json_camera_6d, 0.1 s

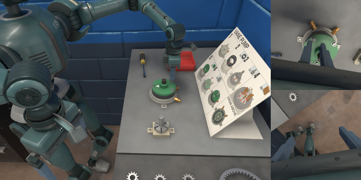R -158 147 440, 6 75 66, -37 63 -69, 110. L 168 -67 868, 6 76 65, -6 65 -76, 20. Base. Camera 636, -6 -75 -66
{"right": {"position": [-0.158, 0.147, 0.440], "rotation": [0.928, 0.202, -0.312, -0.367, 0.628, -0.687], "gripper": 0.110}, "left": {"position": [0.168, -0.067, 0.868], "rotation": [0.997, -0.006, -0.081, -0.058, 0.651, -0.756], "gripper": 0.020}, "base": [0.000, 0.000, 0.000]}

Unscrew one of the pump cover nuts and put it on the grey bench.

{"right": {"position": [-0.158, 0.147, 0.440], "rotation": [0.928, 0.202, -0.311, -0.367, 0.627, -0.687], "gripper": 0.110}, "left": {"position": [0.170, -0.059, 0.881], "rotation": [0.997, -0.006, -0.081, -0.058, 0.651, -0.757], "gripper": 0.020}, "base": [0.000, 0.000, 0.000]}
